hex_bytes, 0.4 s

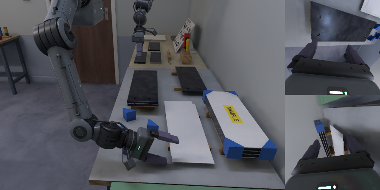R 89 488 534, 94 35 5, -35 94 -2, 86. L -16 361 1188, -1 93 -38, -4 -38 -93, 94. Base. Camera 554, 0 46 89, 100 0 0

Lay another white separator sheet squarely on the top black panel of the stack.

7FE80C8EA80080080015D800800800800800800000800800800
